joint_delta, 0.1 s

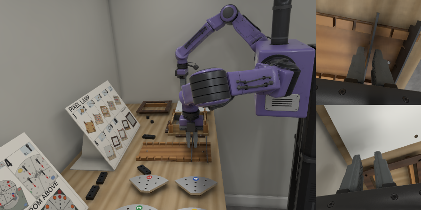R joints 143 19 0 94 -5 -58 18, 531 -341 130, 0 0 -100, 0 100 0, 23. L joints 104 55 58 130 -74 -82 -163, 372 178 32, 0 0 -100, -99 -17 0, 17. Torso joints 777. Base. Camera 169 1060 531, 34 -88 -33, -94 -33 -8

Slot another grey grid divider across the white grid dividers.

R499500500499500500500500 L500499500500500500500483 B500500500
